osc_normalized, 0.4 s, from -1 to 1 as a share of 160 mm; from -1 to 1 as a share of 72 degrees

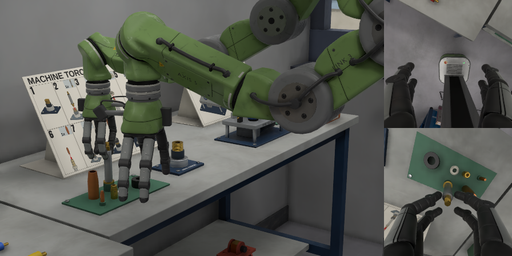R 614 -314 907, 0 0 -100, -2 100 0, 23, tips 18 -19 146, 18 20 146, -18 20 146, -18 -20 146. L 375 101 987, 0 0 -100, 0 -100 0, 126, tips 18 74 147, 18 -74 147, -18 -74 147, -18 74 147. Base. Camera 64 1147 1363, 20 -95 -25, -98 -21 -1

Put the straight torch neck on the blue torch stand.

[0.006, -0.002, -0.002, 0.000, 0.000, 0.000, 0.72, 0.000, 0.003, 0.001, 0.000, -0.003, 0.001, 0.000, -0.036, 0.000, 0.000, 0.036, 0.000, 0.000, 0.000, 0.000, 0.000, 0.000, 0.000, -1.00, 0.000, 0.000, 0.000, 0.000, 0.000, 0.000, 0.000, 0.000, 0.000, 0.000, 0.000, 0.000, 0.000, 0.000, 0.000]
